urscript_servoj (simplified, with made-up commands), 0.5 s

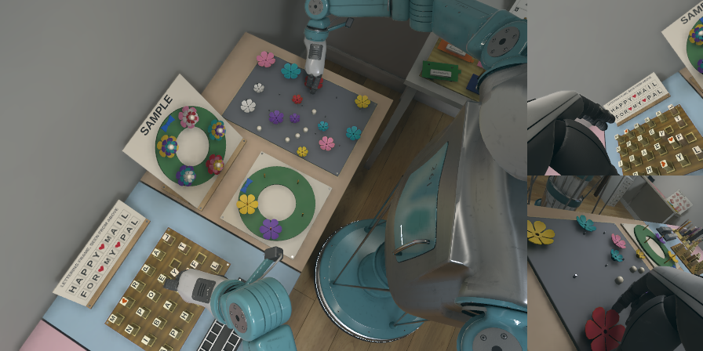R joints 35 53 -44 57 103 -79 -110, 395 -412 18, 0 0 -100, -8 100 0, 36, tips 15 11 124, 15 81 125, 6 44 73. L joints 63 56 -50 124 52 -90 55, 473 250 303, 0 0 -100, -100 0 0, 96, tips 15 12 123, 21 -106 124, 4 -106 125. Torso joints 390. Base. Camera 344 286 1092, 11 -33 -94, -97 -25 -2
right: servoj([0.6182, 0.9175, -0.7682, 0.9954, 1.7988, -1.3712, -1.9271])
right: rq_move(159)
right: set_thumb([0.015, 0.011, 0.124])
right: set_index([0.015, 0.081, 0.125])
right: set_middle([0.006, 0.044, 0.073])
left: servoj([1.0990, 0.9791, -0.8669, 2.1593, 0.9004, -1.5730, 0.9524])
left: rq_move(0)
left: set_thumb([0.015, 0.012, 0.123])
left: set_index([0.021, -0.106, 0.124])
left: set_middle([0.004, -0.106, 0.125])
set_torso([0.390])
set_base([0.000, 0.000, 0.0000])

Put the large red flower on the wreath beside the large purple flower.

right: servoj([0.5097, 1.0540, -0.7194, 1.3757, 1.8173, -1.2160, -1.5783])
right: rq_move(171)
right: set_thumb([0.015, 0.014, 0.124])
right: set_index([0.015, 0.078, 0.125])
right: set_middle([0.006, 0.044, 0.071])
